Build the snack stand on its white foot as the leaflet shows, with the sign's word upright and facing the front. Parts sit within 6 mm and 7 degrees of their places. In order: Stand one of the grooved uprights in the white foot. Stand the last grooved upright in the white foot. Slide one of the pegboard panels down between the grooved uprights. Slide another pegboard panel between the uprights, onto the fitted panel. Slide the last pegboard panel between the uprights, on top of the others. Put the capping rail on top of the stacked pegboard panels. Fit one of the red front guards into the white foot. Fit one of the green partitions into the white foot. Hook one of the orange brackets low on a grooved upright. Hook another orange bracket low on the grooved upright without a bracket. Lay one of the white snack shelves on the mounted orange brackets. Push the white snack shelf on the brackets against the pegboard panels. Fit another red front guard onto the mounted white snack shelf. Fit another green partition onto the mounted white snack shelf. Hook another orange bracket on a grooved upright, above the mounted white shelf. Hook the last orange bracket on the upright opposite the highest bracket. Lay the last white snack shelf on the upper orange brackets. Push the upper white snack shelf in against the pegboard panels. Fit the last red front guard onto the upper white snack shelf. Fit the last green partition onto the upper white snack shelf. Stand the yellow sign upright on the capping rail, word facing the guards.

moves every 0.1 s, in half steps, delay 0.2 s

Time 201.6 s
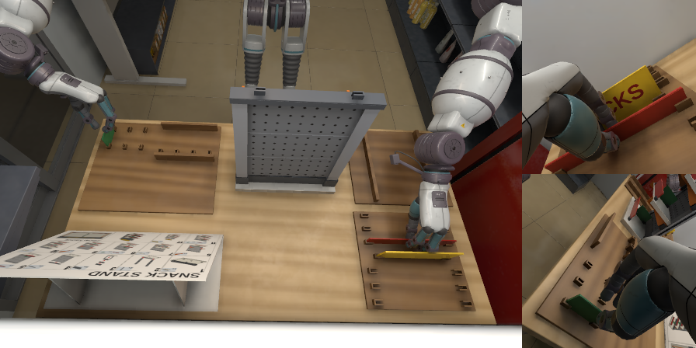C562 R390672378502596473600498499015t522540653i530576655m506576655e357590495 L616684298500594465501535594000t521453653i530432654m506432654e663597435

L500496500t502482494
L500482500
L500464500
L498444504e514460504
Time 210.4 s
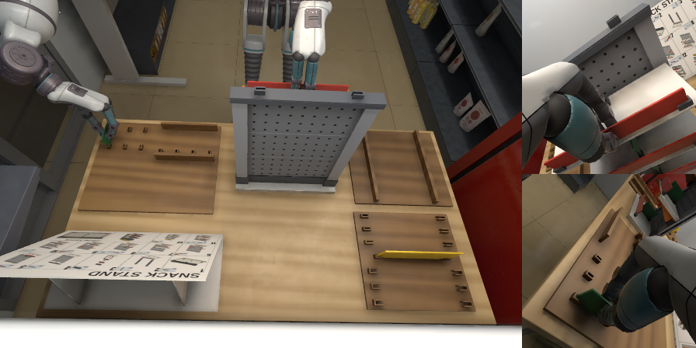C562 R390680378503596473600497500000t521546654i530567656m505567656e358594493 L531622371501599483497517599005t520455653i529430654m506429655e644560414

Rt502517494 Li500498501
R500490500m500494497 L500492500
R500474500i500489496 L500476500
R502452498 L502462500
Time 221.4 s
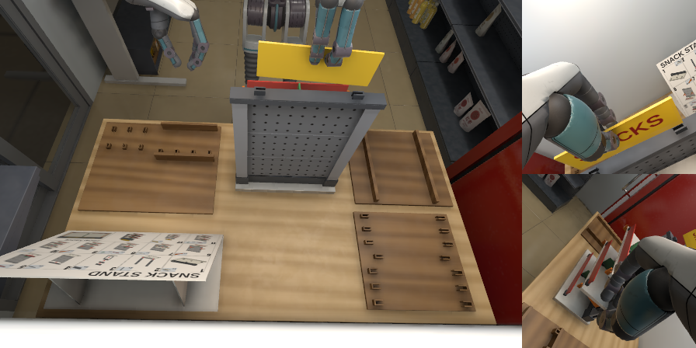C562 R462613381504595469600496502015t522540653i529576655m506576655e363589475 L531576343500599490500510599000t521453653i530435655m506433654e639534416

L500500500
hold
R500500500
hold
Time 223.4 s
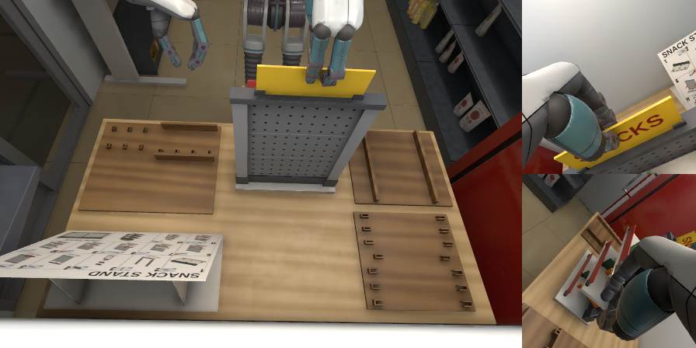C562 R463613382504595469600496502015t522540653i529576655m506576655e363589475 L531583341502600494495506600000t521453653i530435655m506433654e636535414

hold
L500500500
hold
hold
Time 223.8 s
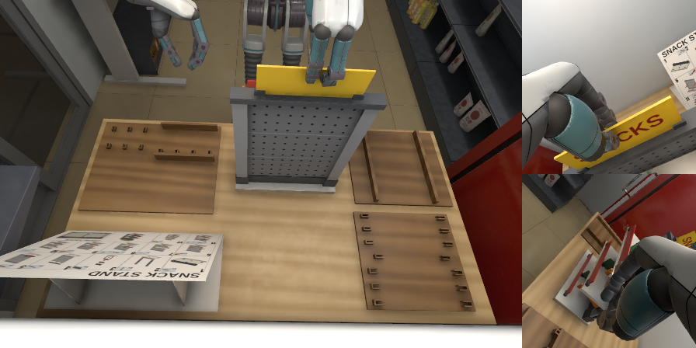C562 R463613382504595469600496502015t522540653i529576655m506576655e363589475 L531583341502600494495506600000t521453653i530435655m506433654e636535414

Lt502487496i499509497m500503499
L500498500t501496499i500503499m500501500
Lt500501500i500499500m500499500
L500498500
L500496500t500501500
L500494500i500499500m500499500
L500480500t500503500i500497500m500496500
L500464500t500507499i500490499m500493500
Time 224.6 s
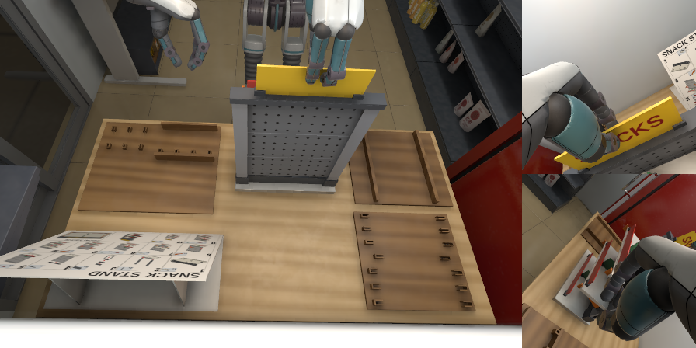C562 R463613382504595469600496502015t522540653i529576655m506576655e363589475 L531582341502600494495506600003t521456653i530433655m506432654e636535414

L502454502t500510500i500486500m500490500
L508452504t500511500i500487500m500489500
L528450514t500506500e520476522
L552454525e541478533
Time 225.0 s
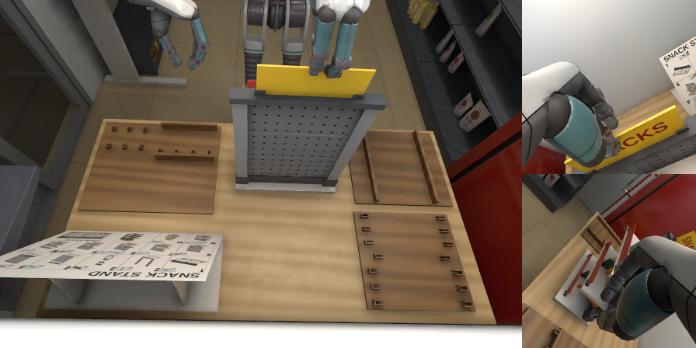C562 R463613382504595469600496502015t522540653i529576655m506576655e363589475 L531575341501600494495507600021t521464653i530422654m506423654e636532415

L575468537e563492545
L591494543e579512551
L597510544e585520559
L595530546502500498500e583530561
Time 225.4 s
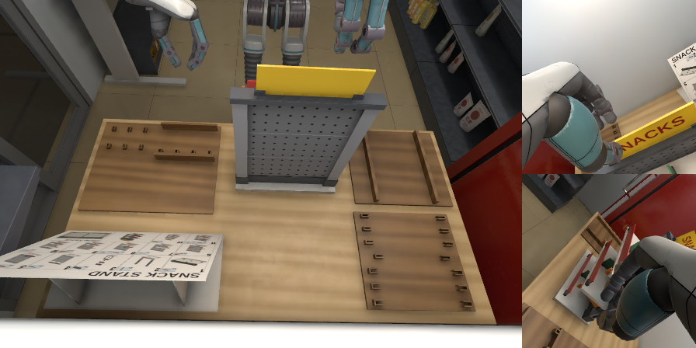C562 R462613382505595469600496502015t522540653i529576655m506576655e363589475 L546567349501600493495507600030t521468653i530417655m506417654e649530424

L591538547e581534565
L589538547e579534571
L587536549e575536573
L583524547e567530575
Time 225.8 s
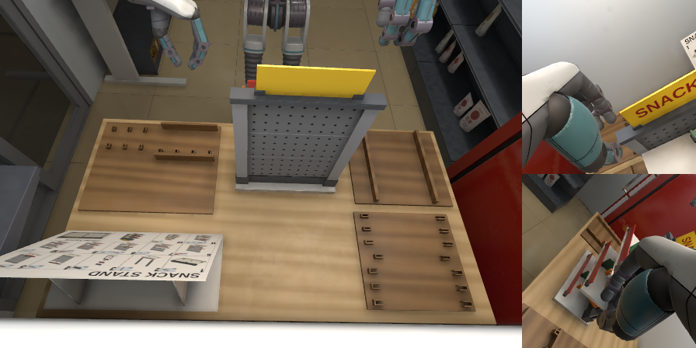C562 R463613381505595469600496502015t522540653i529576655m506576655e363589475 L564573358502600493495507600030t521468653i530417655m506417654e667537439

L567516537
L544508525
L520504514
hold
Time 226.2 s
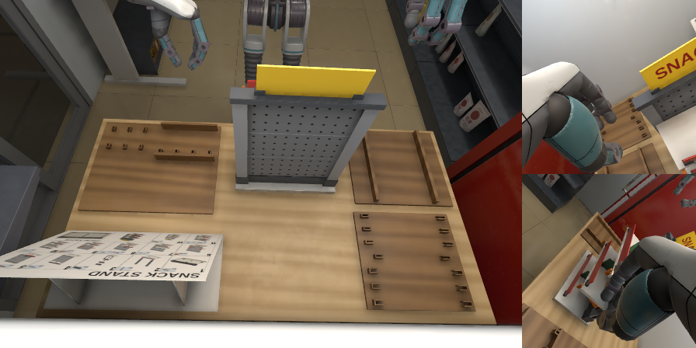C562 R463613382504595469600496502015t522540653i529576655m506576655e363589475 L580578367502600493495507600030t521468653i530417655m506417654e679543452

hold
hold
L498480500
L494462504
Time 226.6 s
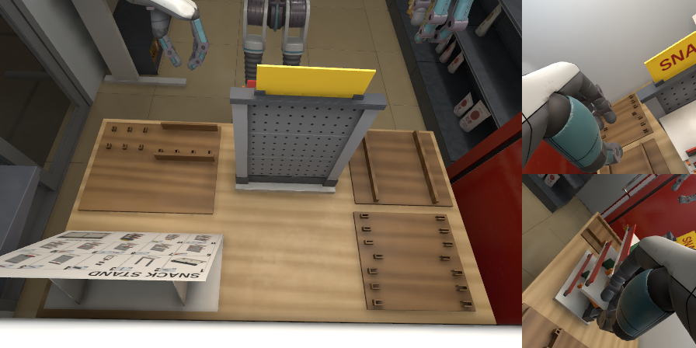C562 R462613381504595469600496502015t522540653i529576655m506576655e363589475 L581578368502600494495506600030t521468653i530417655m506417654e679543453

L476454508
L450458515
L422470517e457460455
L402486520e443456443
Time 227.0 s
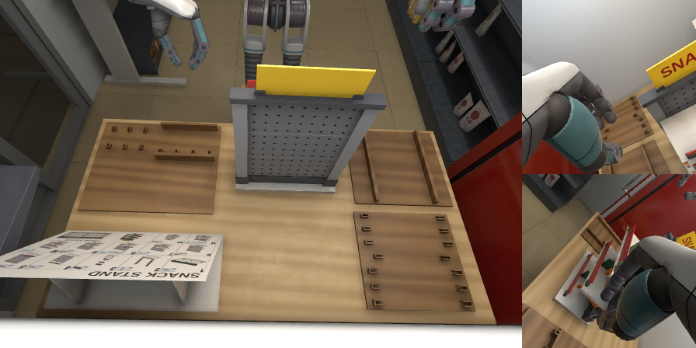C562 R463613382504595469600496502015t522540653i529576655m506576655e363589475 L576570370502600494495506600030t521468653i530417655m506417654e676539449

L396504520e435464435
L396520518e433474433
L400534518e431482435
L406542520498502500500e431490439
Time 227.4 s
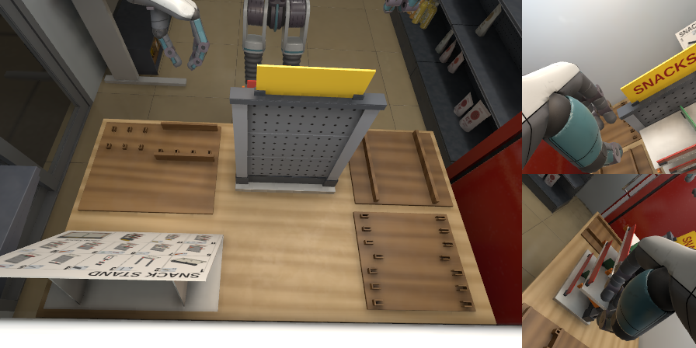C562 R462614382504595469600496502015t522540653i529576655m506576655e363589475 L557569373502600494495506600030t521468653i530417655m506417654e662531436

L412556521494502500500e433498443
L416568523488502502500e437508445
L426572525484504502500e441516451
L436584527484504500500e443526451
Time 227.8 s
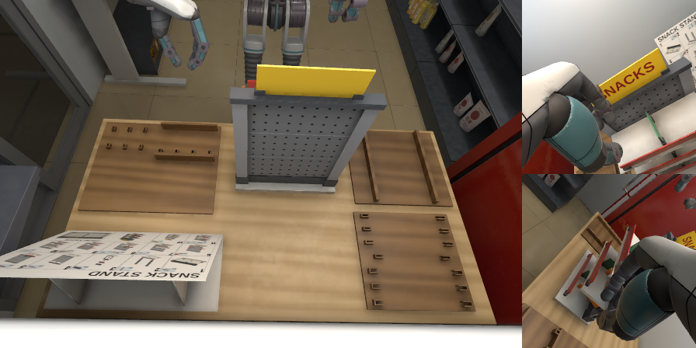C562 R463614382504595469600496502015t522540653i529576655m506576655e363589475 L537579377503600491496509599030t521468653i530417655m506417654e647530423

L448590529480504502500e447534455
L460596531480504502500e451544457
L475600532482504502500e459554461
L486598530484504502500e465558469
